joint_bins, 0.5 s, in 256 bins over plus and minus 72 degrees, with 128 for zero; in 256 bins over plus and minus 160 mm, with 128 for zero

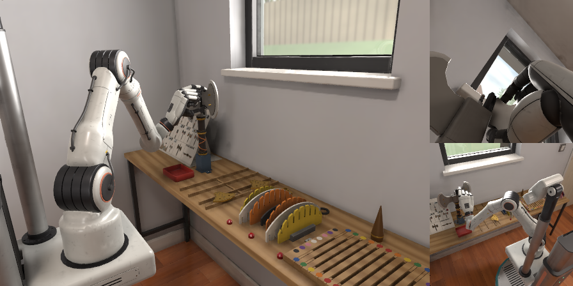R joints -49 33 110 88 -128 15, 647 375 347, 99 -11 2, -2 0 100, 31, tips 20 31 176, 21 103 178, 9 64 89, -14 61 79, -31 59 73. Torso joints 369. Base. Camera -50 -785 555, 51 81 -29, 84 -55 -4

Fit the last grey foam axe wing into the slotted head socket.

128 131 128 131 125 132 30 128 128 128 128 128 128 128 128 128 128 128 128 128 128 128 128 128 128 128
